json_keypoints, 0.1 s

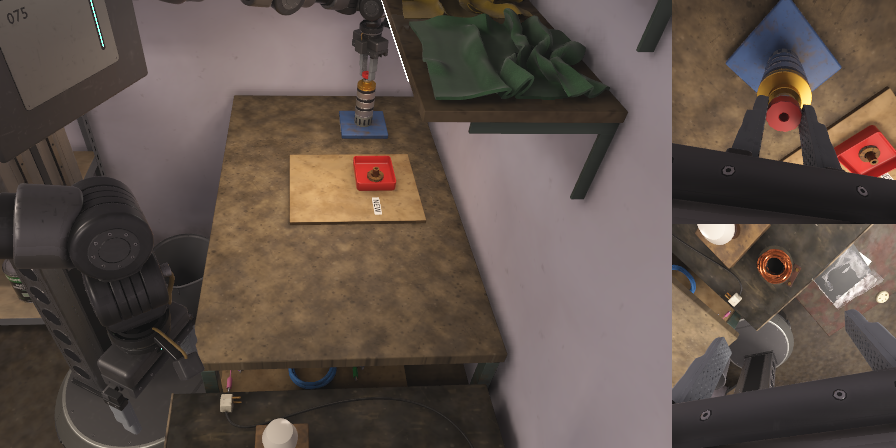R 538 -332 285, 0 0 -100, 0 -100 0, 110. L 378 818 188, 0 0 -100, 88 -47 0, 30. Base. Camera 880 -578 929, -28 68 -68, 91 42 4
{"right": {"points": [538.3, -332.3, 404.7, 538.2, -267.4, 284.6, 538.4, -397.4, 284.7]}, "left": {"points": [377.7, 817.5, 308.0, 400.0, 805.7, 188.0, 355.6, 829.5, 188.0]}, "base": [0.0, 0.0, 0.000]}

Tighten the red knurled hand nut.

{"right": {"points": [538.3, -333.1, 404.6, 538.3, -268.1, 284.6, 538.4, -398.1, 284.6]}, "left": {"points": [378.2, 816.9, 308.8, 386.7, 811.6, 188.8, 369.8, 822.3, 188.8]}}
